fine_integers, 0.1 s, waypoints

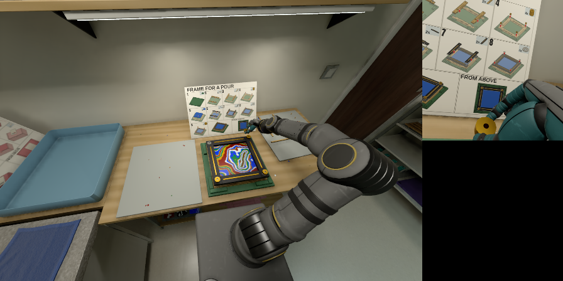R 529 -127 114, 21 45 -87, 90 -44 0, 10, tips 14 24 104, 13 55 105, 5 38 52. Base. Head -9 49. Camera 17 147 654, 65 -10 -75, -15 -99 0
52907,-12714,11385,-23726,-14841,-6230,963,1375,2414,10435,1278,5499,10505,540,3776,5228,0,0,0,-1497,8500

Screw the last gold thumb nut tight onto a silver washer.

52997,-6336,12286,-18488,-19862,-4914,0,1494,4079,9884,1533,3794,9863,540,3780,5223,-5,-15,-1,-1492,8476
